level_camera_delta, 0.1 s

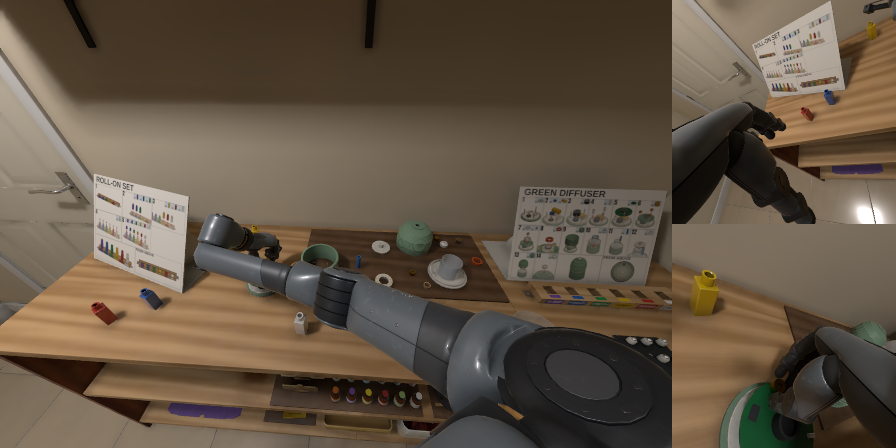R -223 550 513, 1 100 -1, 66 0 75, 18, tips 17 28 124, 25 65 124, 6 61 124, -14 43 56. L -548 319 72, -1 100 -1, 43 -1 -90, 96, tips 17 13 122, 29 -106 123, 6 -107 125, -18 -107 121. Base. Head -25 38. Camera 611, 0 62 79, 100 0 0

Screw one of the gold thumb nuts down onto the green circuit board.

R500500500500500500502t500500500i500500500m500504500r500500506 L500500500 E501500
